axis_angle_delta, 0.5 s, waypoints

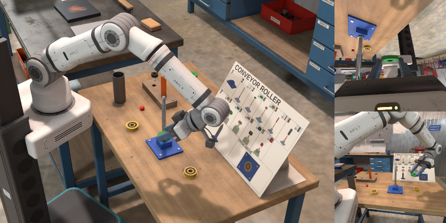R 149 -484 978, -18 75 -64, -97 -23 0, 44. Camera -757 -1294 1943, 61 54 -59, 66 -75 0

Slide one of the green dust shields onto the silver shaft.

position: 9.9 8.5 8.5; rotation: 0.01 0.01 -1.00 16.1; gripper: 3.8
